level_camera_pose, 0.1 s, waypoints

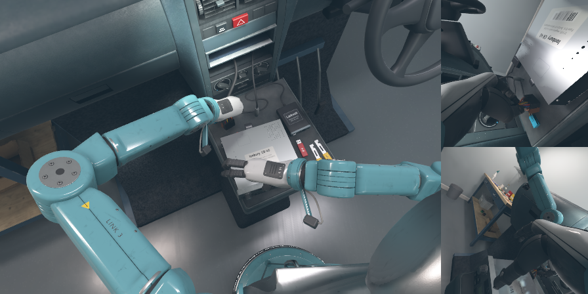R 12 689 192, -36 93 12, -88 -38 30, 94, tips 15 -8 124, 21 101 125, 4 101 125. L -38 746 402, -16 93 34, -90 0 -43, 0, tips 18 -37 123, 17 -57 124, 6 -35 90. Base. Camera 804, -7 93 37, 100 7 0
R503672298464593512412462530094t500500500i500500500m500500500 L491687351484593534410500457000t500500500i500500500m500500500 B500500500

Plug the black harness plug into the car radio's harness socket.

R503673298464593512412462529094t500501500i500501500 L491688351484593534410500457001t501475488i504526487m499497506
